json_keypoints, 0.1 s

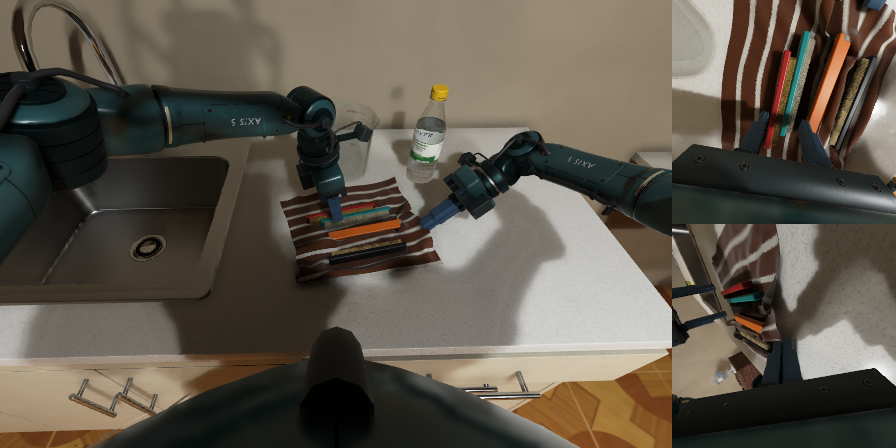R 531 -181 936, -21 73 -65, 19 -62 -76, 2. L 554 6 959, 5 -17 -99, -96 -26 0, 43. Base. Head 0 48. Camera 108 0 1403, 67 0 -74, 0 -100 0
{"right": {"points": [556.6, -268.9, 1013.4, 529.4, -174.0, 944.3, 533.6, -187.4, 927.7]}, "left": {"points": [548.6, 25.6, 1077.7, 524.1, -2.5, 959.4, 584.7, 14.0, 959.5]}, "base": [0.0, 0.0, 0.000], "head": [0.002, 0.838]}

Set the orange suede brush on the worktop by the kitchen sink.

{"right": {"points": [556.8, -268.9, 1013.4, 529.4, -173.7, 944.6, 533.7, -187.8, 927.2]}, "left": {"points": [542.1, 20.6, 1077.7, 517.2, -6.7, 959.9, 574.1, 8.2, 959.1]}, "base": [0.2, 0.2, 0.000], "head": [0.002, 0.836]}
